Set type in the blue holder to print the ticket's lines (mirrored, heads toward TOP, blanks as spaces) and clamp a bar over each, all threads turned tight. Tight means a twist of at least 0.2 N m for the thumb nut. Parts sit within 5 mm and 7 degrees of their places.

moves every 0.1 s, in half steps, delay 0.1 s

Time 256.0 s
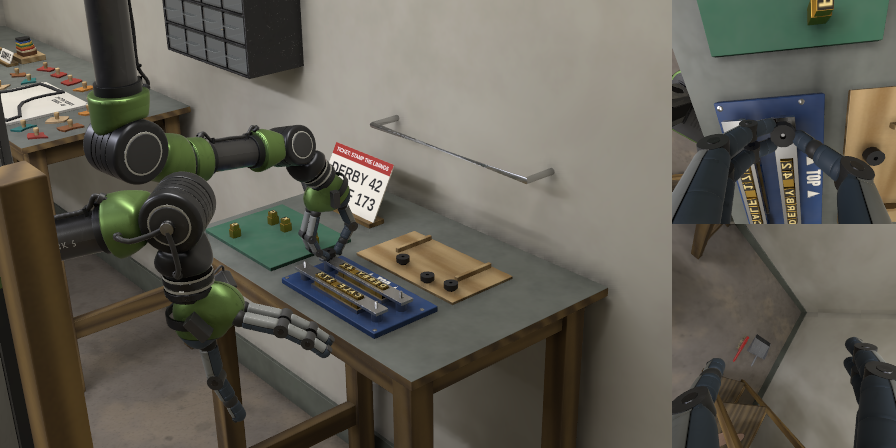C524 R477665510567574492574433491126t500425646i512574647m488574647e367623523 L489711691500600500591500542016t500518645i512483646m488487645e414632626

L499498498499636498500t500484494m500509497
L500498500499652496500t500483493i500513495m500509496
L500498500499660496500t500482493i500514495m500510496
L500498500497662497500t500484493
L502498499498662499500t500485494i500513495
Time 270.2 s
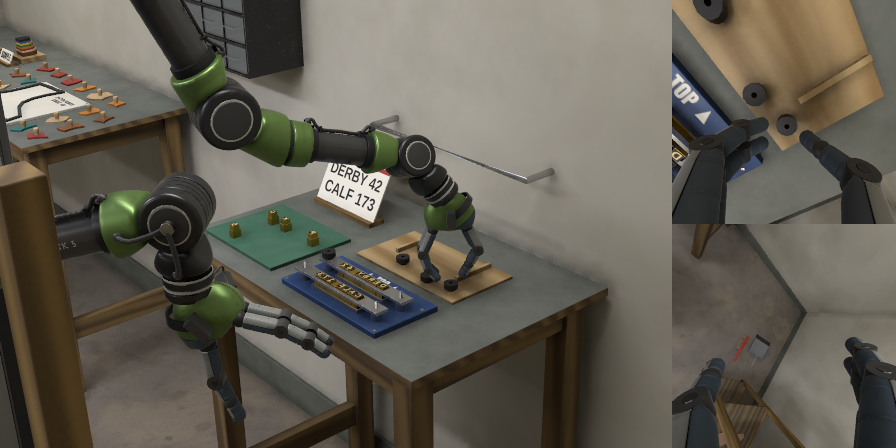C524 R477665510567574492574433491126t500425646i512574647m488574647e367623523 L544713668500600500600500499033t500526646i512475647m488476646e451624641

L502526499
L500524500t500495500i500505500m500503501
L500518500i500506500m500504501
Lt500494500i500506500m500505500
L498506501t500494500i500506500m500506500
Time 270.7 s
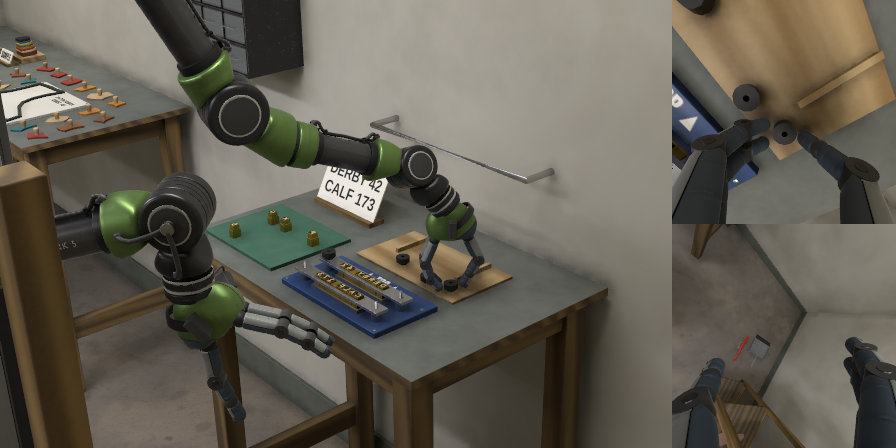C524 R477665510567574492574433491126t500425646i512574647m488574647e367623523 L544717668500600500600500499027t500522646i512478647m488478647e454622642

Lt500494500i500506500m500506500
Lt500499500i500502500m500506500
Li500501499m500503499
Lt500495498i500505498
Lt500491497i500507498m500504498
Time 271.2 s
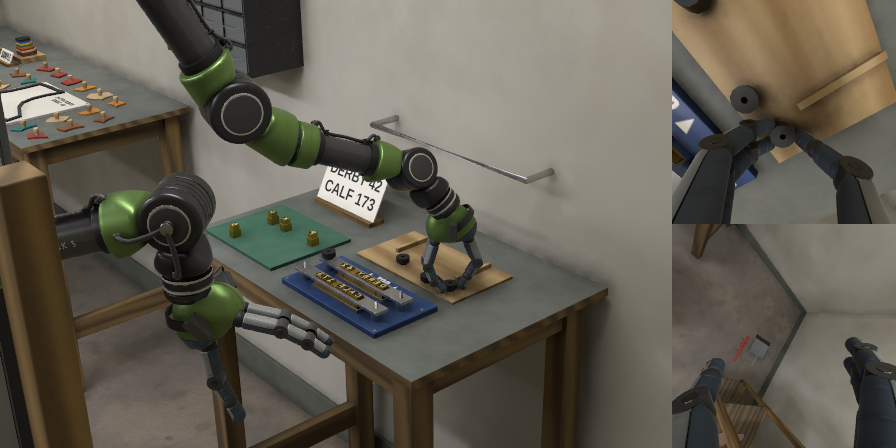C524 R476665510567574492574433491126t500425646i512574647m488574647e367623523 L544718668500600500600500499019t500519646i512482647m488484647e455622642

L498494499
L498474499
L495448497i500507498
L487420491
L476404480500498500500
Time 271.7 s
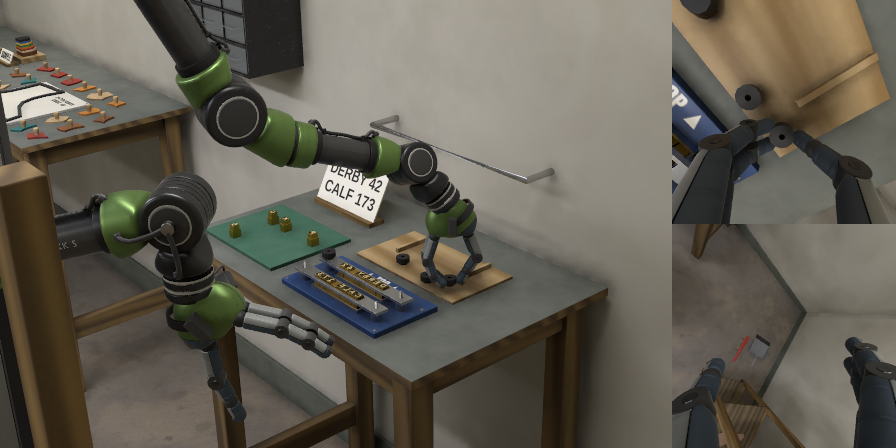C524 R477665510567574492574433491126t500425646i512574647m488574647e367623523 L544714668500600500600500499017t500517645i512482647m488484647e453623642

L449416461501496502500
L425438441501494502500t500492497i500508497m500505498
L405464423501494502500m500506498
L399478417500494500500t500491497i500509497
L408486425
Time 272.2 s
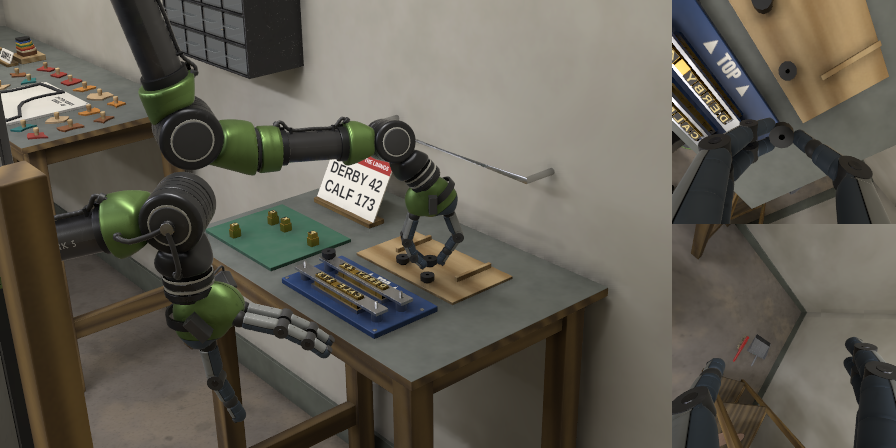C524 R477665510567574492574433491126t500425646i512574647m488574647e367623523 L533701659500600501600500501017t500517645i512482647m488484646e436629634

L422490437
L449494459
hold
hold
hold
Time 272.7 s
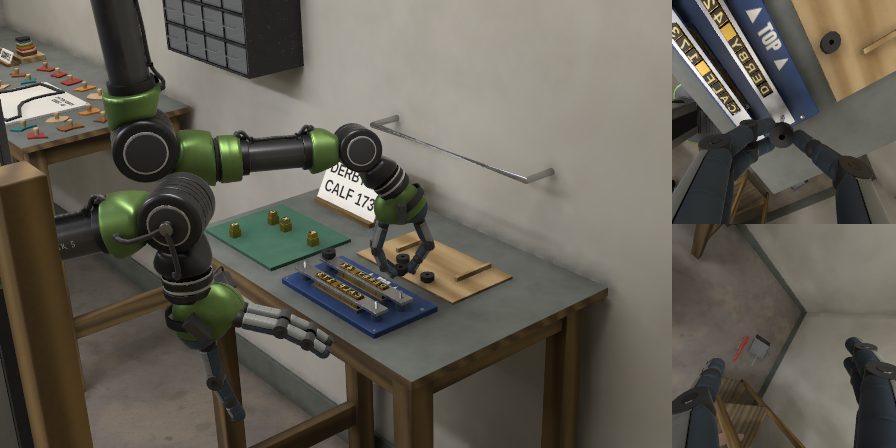C524 R476665510567574492574433491126t500425646i512574647m488574647e367623523 L521700649500600501600500503017t500517645i512482647m488484647e420632629

hold
hold
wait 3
L498502501
L498506499
L498510499
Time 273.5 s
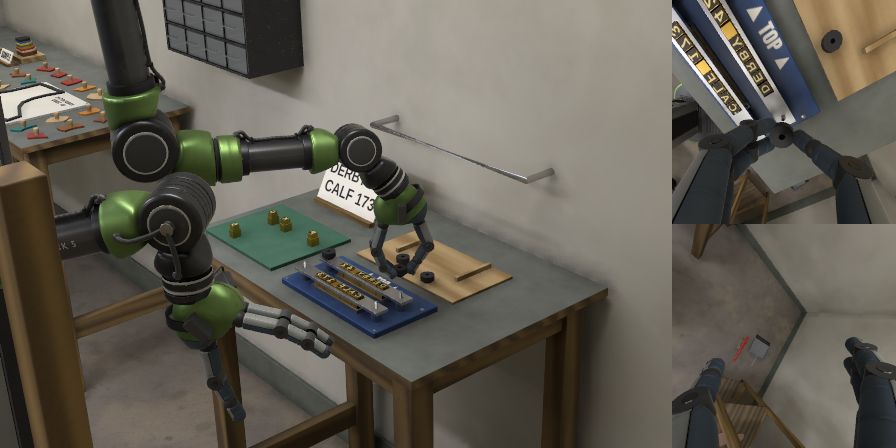C524 R477665510567574492574433491126t500425646i512574647m488574647e367623523 L521700649500600500600500503017t500517645i512482647m488484647e420632629

L499512498
L499512498
L500512500
L498512501
L498514501
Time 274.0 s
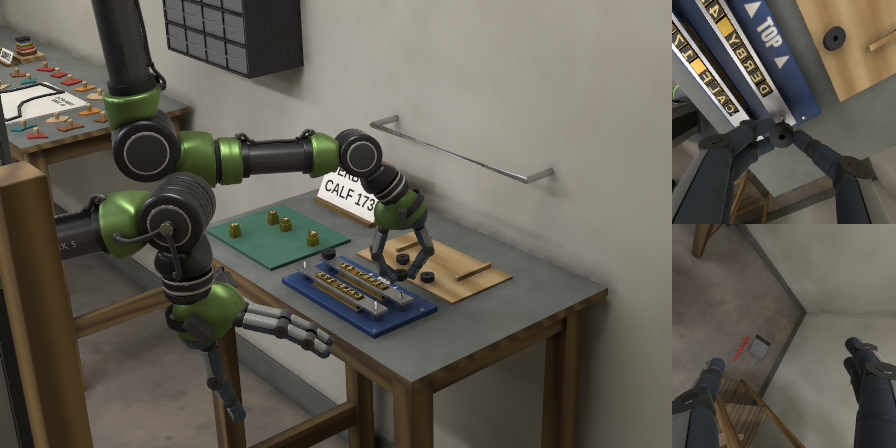C524 R477665510567574492574433491126t500425646i512574647m488574647e367623523 L521702649500600500600500503017t500517645i512482647m488484647e421632629

L498514501
L498514501
L498514499
L498514499
L499512498
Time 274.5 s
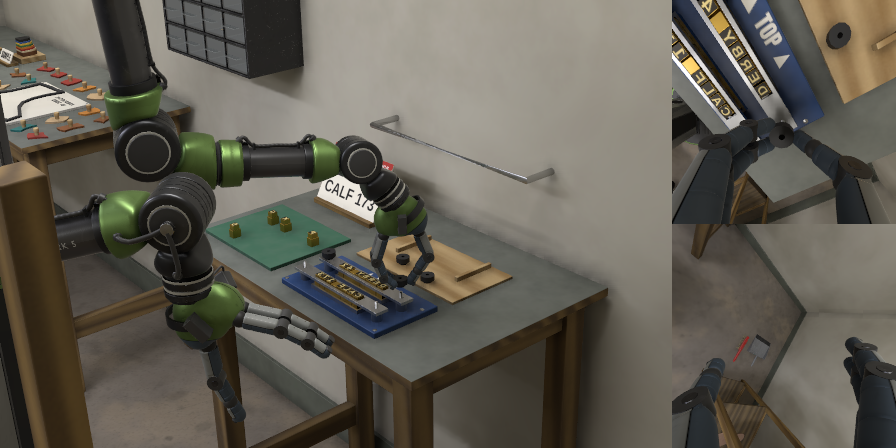C524 R477665510567574492574433491126t500425646i512574647m488574647e367623523 L521705649500600500600500503017t500517645i512482647m488484647e421631629

L500512500
L498514501
L498514501
L498514501
L498514501
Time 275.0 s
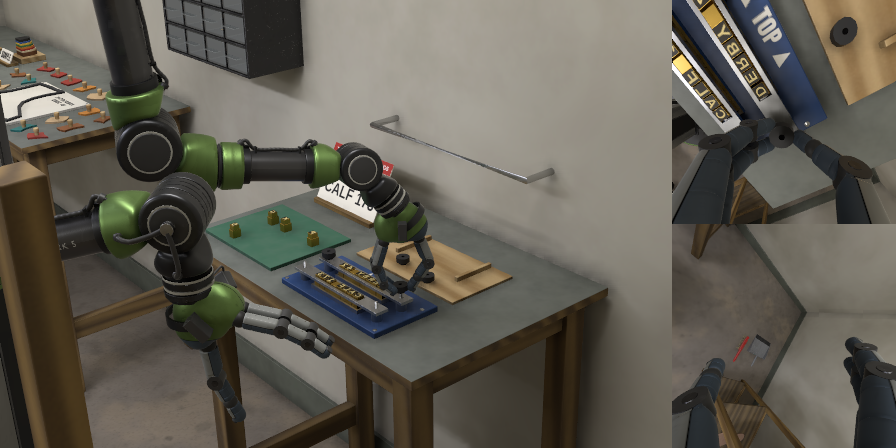C524 R477665510567574492574433491126t500425646i512574647m488574647e367623523 L521708649500600500600500503017t500517645i512482647m488484646e422631629

L498516501
hold
L498498501
hold
hold
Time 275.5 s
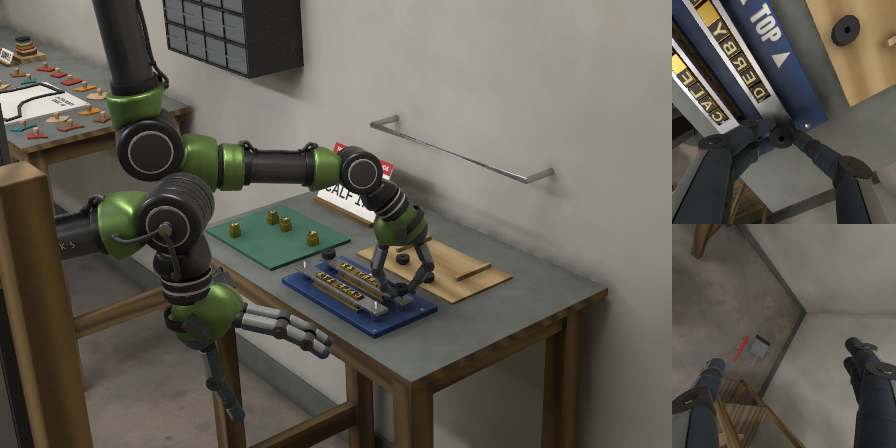C524 R476665510567574492574433491126t500425646i512574647m488574647e367623523 L521710649500600501600500503017t500517645i512483647m488484647e422631629

L498494499
hold
hold
L498500499t500494498i500507498m500505498
L498502499
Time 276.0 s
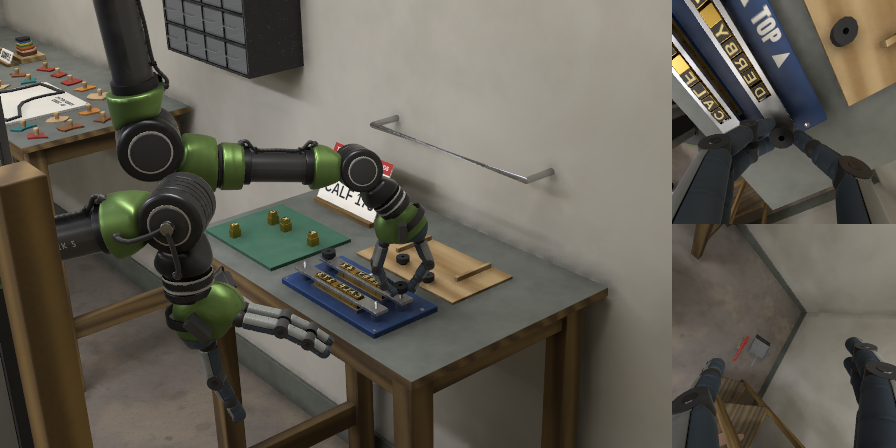C524 R476665510567574492574433491126t500425646i512574647m488574647e367623523 L521708649500600500600500503017t500517645i512482647m488484647e422631629

L498504499
L498508499
L498510499
hold
Lt500493498
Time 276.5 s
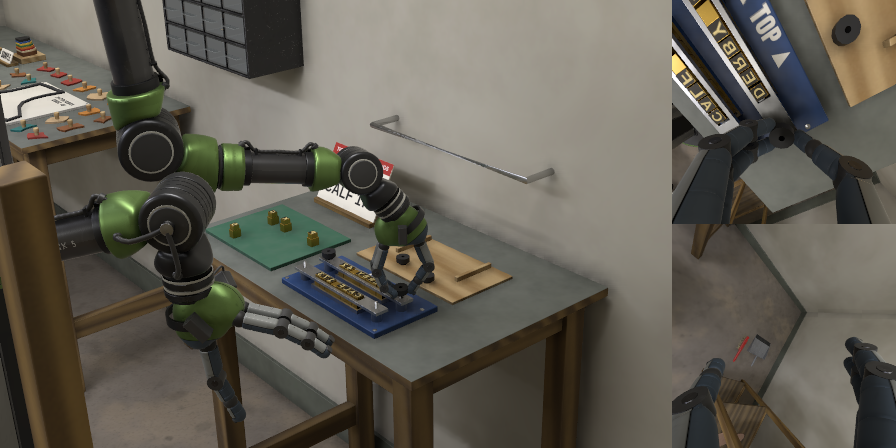C524 R477665510567574492574433491126t500425646i512574647m488574647e367623523 L521710649500600501600500503017t500517645i512482647m488484646e422631629

L498500499t500492498i500508498m500505499
Lt500491497i500509497m500505499
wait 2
L495498497501534502500t500492497i500508497
L493496498501570502500t500493498i500507498m500504499
L493496498498606501500m500503499
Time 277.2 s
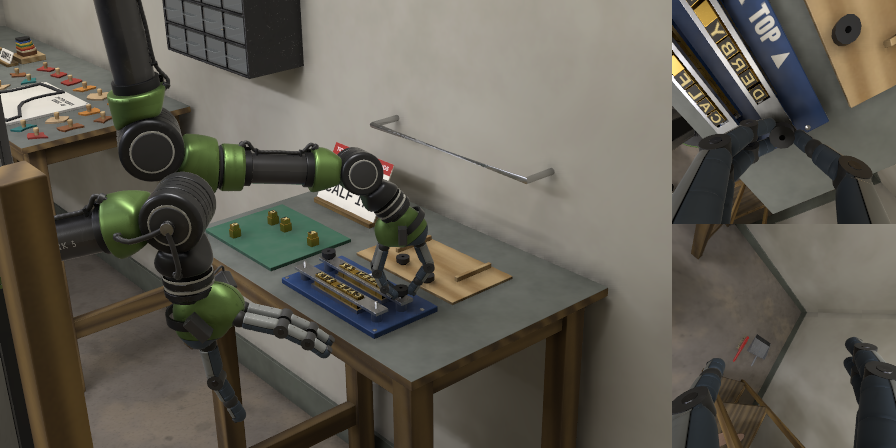C524 R477665510567574492574433491126t500425646i512574647m488574647e367623523 L521710649500600501600500500016t500517645i512483647m488485646e422631630

L495496497498630501500
L497496497498648499500i500505498m500502499
L497496497497656497500t500493498m500501500
L497496497497660497500
L497496497496662499500t500494498i500505498m500501500
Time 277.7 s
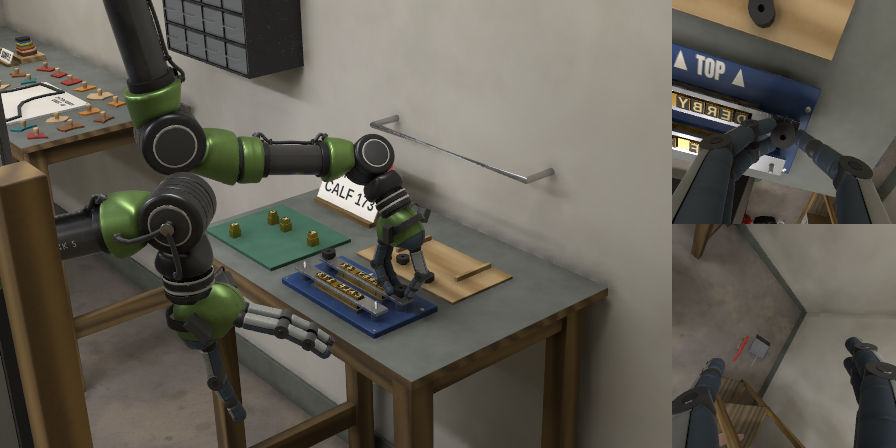C524 R477665510567574492574433491126t500425646i512574647m488574647e367623523 L520710649499600502567502426017t500518646i512483647m488485646e431630633

L498498499496662501500
L499496498496660501500t500496499i500504499m500501500
L499496498498660501500
L499496498498660501500t500495498i500505498m500502499
L499496498500660500500i500506498
